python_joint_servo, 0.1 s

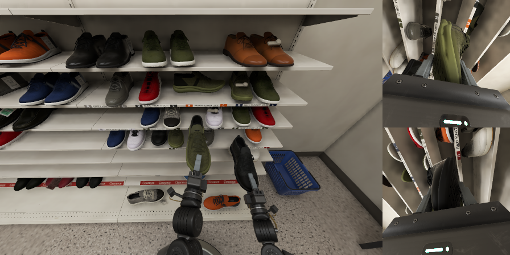R joints -7 36 -57 103 63 5 -64, 444 -293 743, 100 1 9, 9 0 -100, 55. L joints 1 -2 -70 119 61 -14 -117, 438 -32 904, 98 -20 5, -5 0 100, 56. Torso joints 672. Base. Head 0 42. Camera 134 -1 1374, 74 0 -67, 0 -100 0
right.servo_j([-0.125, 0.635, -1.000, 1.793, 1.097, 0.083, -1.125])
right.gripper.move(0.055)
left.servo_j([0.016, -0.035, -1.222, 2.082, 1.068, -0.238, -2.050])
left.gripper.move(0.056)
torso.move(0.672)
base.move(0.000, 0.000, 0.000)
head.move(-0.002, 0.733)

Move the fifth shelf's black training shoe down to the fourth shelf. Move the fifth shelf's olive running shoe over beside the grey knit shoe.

right.servo_j([-0.046, 0.602, -0.981, 1.711, 1.053, 0.063, -1.087])
right.gripper.move(0.045)
left.servo_j([0.109, -0.027, -1.171, 1.999, 1.033, -0.284, -1.948])
left.gripper.move(0.046)
head.move(0.000, 0.733)
